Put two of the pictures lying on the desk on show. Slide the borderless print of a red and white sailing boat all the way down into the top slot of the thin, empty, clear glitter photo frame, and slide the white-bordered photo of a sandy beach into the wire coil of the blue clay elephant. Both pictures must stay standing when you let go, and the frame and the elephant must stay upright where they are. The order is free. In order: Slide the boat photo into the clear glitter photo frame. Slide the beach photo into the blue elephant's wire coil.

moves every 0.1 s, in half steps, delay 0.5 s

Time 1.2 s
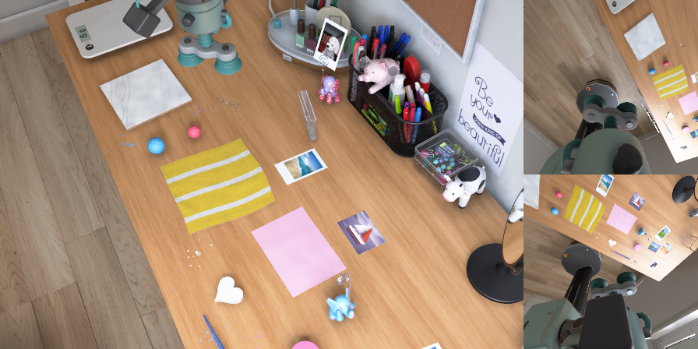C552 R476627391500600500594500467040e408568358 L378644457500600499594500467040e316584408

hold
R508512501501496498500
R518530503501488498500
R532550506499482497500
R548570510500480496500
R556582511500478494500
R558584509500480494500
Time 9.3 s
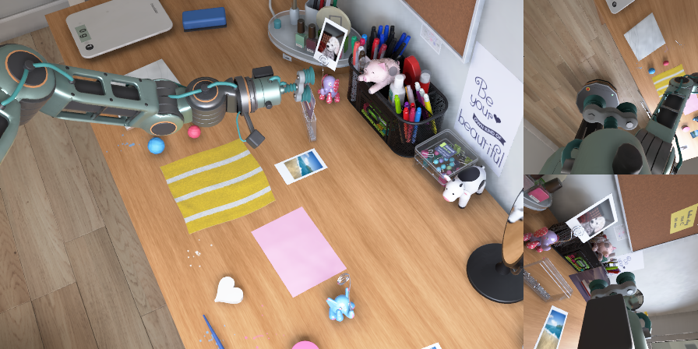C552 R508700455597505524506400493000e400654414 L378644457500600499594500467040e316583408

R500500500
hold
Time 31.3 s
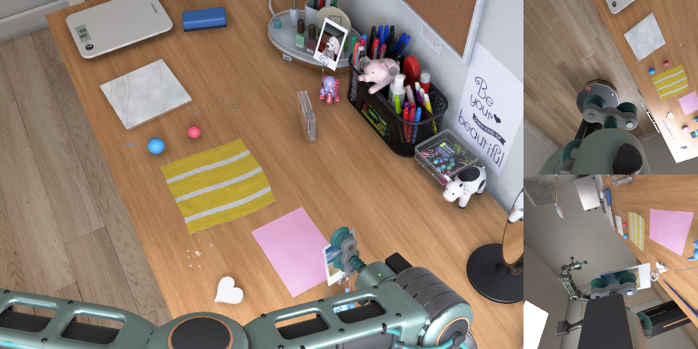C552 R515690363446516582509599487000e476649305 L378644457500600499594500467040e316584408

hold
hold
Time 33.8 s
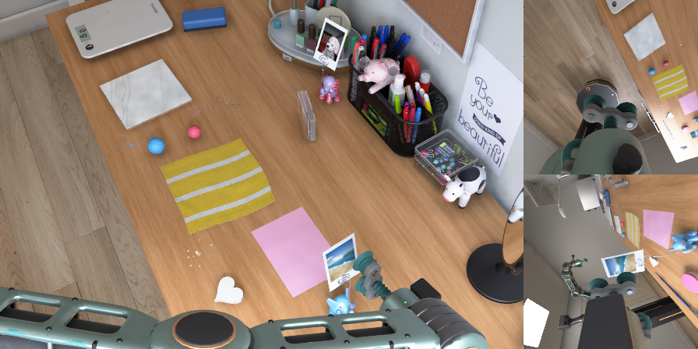C552 R522689352446517582509599486040e476649306 L378644457500600499594500467040e316584408

hold
hold
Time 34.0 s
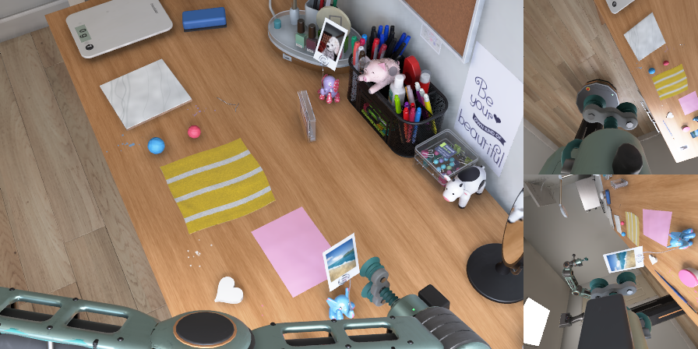C552 R523687349445516582509599486040e476649306 L378644457500600499594500467040e316584408

hold
hold
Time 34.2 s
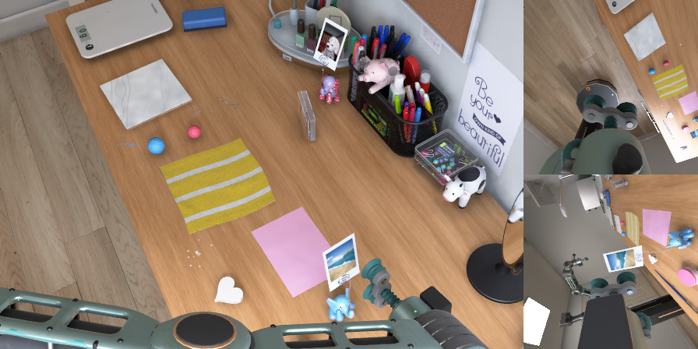C552 R524688349446516582509599486040e476649306 L378644457500600499594500467040e316584408

R500498500
hold
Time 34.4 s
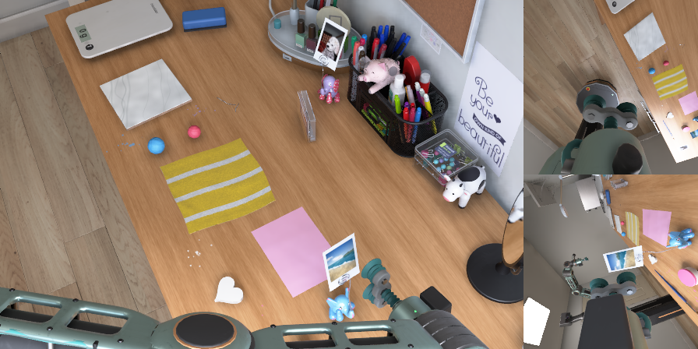C552 R524688349446516582509599486040e476649306 L378644457500600499594500467040e316584408

hold
hold
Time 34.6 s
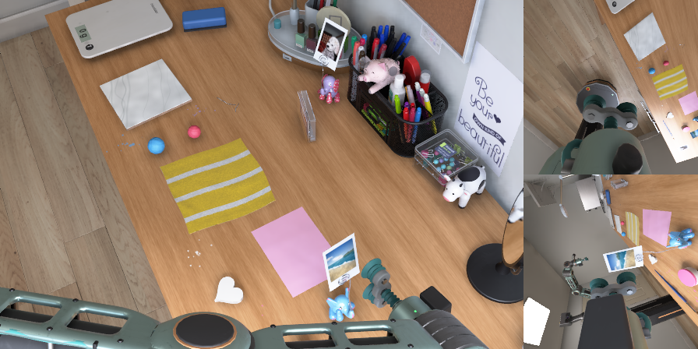C552 R524688349446516582509599486040e476649306 L378644457500600499594500467040e316584408

hold
hold
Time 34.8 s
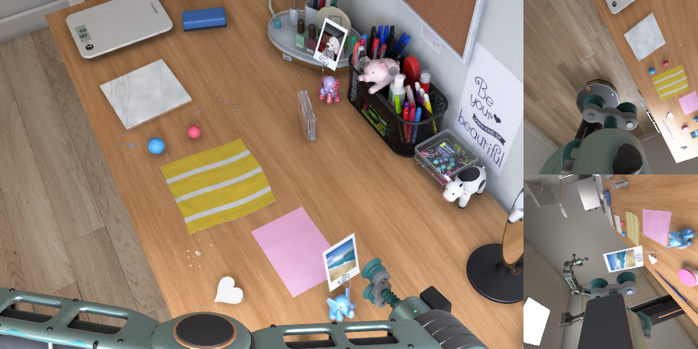C552 R524688349446516582509599487040e476649306 L378644457500600499594500467040e316584408

done
